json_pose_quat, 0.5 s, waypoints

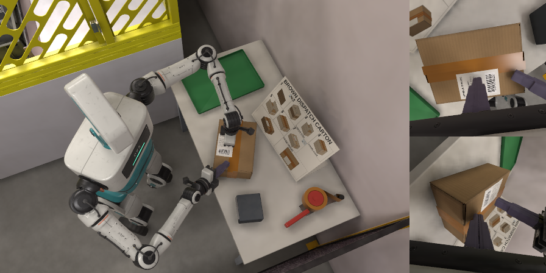R 452 180 122, 30 84 -44, -13 50 86, 0. L 428 278 136, 0 0 -100, 25 -97 0, 0. Base. Camera 565 -315 1664, -15 35 -92, 93 38 -1
{"right": {"position": [0.452, 0.180, 0.122], "rotation": [0.164, 0.021, 0.850, 0.501], "gripper": 0.000}, "left": {"position": [0.428, 0.278, 0.136], "rotation": [0.001, -0.992, -0.124, 0.002], "gripper": 0.000}, "base": [0.000, 0.000, 0.000]}

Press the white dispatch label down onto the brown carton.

{"right": {"position": [0.451, 0.180, 0.114], "rotation": [0.164, 0.021, 0.851, 0.499]}, "left": {"position": [0.429, 0.276, 0.112], "rotation": [0.000, -0.992, -0.124, -0.001], "gripper": 0.040}, "base": [0.000, 0.000, 0.001]}
